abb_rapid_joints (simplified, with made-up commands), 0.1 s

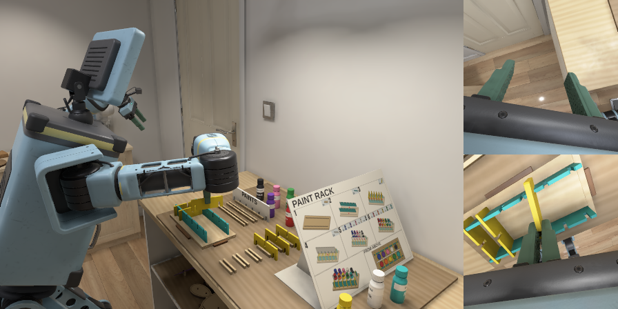R joints 120 32 -95 107 -87 87 -91, 467 -117 135, 0 -1 -100, -25 -97 1, 5. L joints 115 86 -53 130 -90 93 13, 414 396 338, 57 0 -82, -41 -86 -29, 70. Torso joints 424. Base. Camera -34 -1067 651, 52 80 -30, 84 -55 -1
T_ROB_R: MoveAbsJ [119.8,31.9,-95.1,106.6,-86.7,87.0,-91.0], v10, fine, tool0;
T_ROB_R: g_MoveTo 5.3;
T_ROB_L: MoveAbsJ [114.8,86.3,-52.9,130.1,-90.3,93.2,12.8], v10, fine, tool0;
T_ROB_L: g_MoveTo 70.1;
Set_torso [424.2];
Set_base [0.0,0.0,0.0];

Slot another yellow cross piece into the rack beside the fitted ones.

T_ROB_R: MoveAbsJ [119.3,28.1,-94.3,105.2,-86.4,87.1,-97.0], v200, fine, tool0;
T_ROB_R: g_MoveTo 0.3;
Set_base [0.0,-0.1,0.0];
